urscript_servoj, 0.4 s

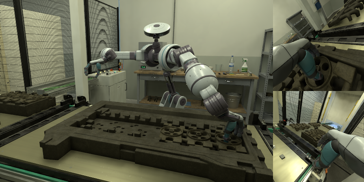R joints 110 44 -86 126 37 -93 106, 708 -92 1159, 35 13 -93, 87 -41 27, 65, tips 22 15 153, 29 101 154, 5 101 155. L joints -53 122 -35 42 -18 86 -52, 253 1003 959, -19 -3 -98, 97 15 -19, 71, tips 11 -6 152, 30 -94 154, 6 -101 154. Torso joints 498. Camera 1096 1595 1411, -43 -87 -23, -90 44 0
servoj([1.9149, 0.7739, -1.4949, 2.1920, 0.6464, -1.6251, 1.8578]) # right
rq_move(115) # right
set_thumb([0.022, 0.015, 0.153]) # right
set_index([0.029, 0.101, 0.154]) # right
set_middle([0.005, 0.101, 0.155]) # right
servoj([-0.9230, 2.1349, -0.6122, 0.7246, -0.3222, 1.5007, -0.9147]) # left
rq_move(103) # left
set_thumb([0.011, -0.006, 0.152]) # left
set_index([0.030, -0.094, 0.154]) # left
set_middle([0.006, -0.101, 0.154]) # left
set_torso([0.498])

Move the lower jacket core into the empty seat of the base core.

servoj([1.9164, 0.7705, -1.4946, 2.1907, 0.6470, -1.6284, 1.8579]) # right
set_thumb([0.023, 0.016, 0.153]) # right
servoj([-0.9468, 2.1394, -0.5956, 0.7200, -0.3177, 1.5130, -0.8958]) # left
rq_move(136) # left
set_thumb([0.020, -0.028, 0.152]) # left
set_index([0.030, -0.086, 0.153]) # left
set_middle([0.006, -0.098, 0.153]) # left
